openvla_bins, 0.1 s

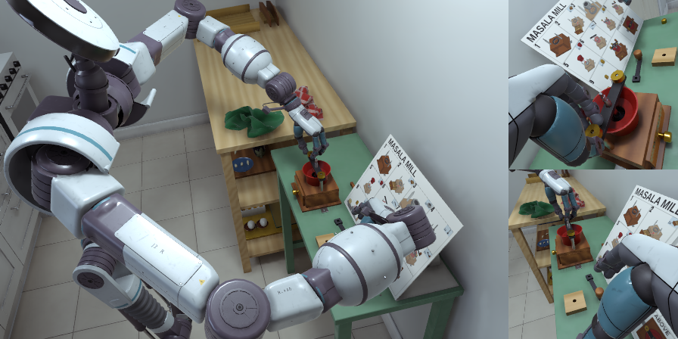R 276 168 1206, -44 55 71, 36 -62 70, 119, tips 21 -14 152, 30 130 154, 6 130 154. L 200 -64 1562, 13 79 60, -80 -28 54, 17, tips 21 -40 153, 34 -77 154, 8 -78 154. Base. Camera 1111, -11 -77 -63

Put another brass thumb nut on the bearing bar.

128 128 128 128 128 128 255 128 128 128 128 128 128 128 128 128 128 128 128 128 128 128 4 129 126 127 128 128 127 128 128 128 128 128 128
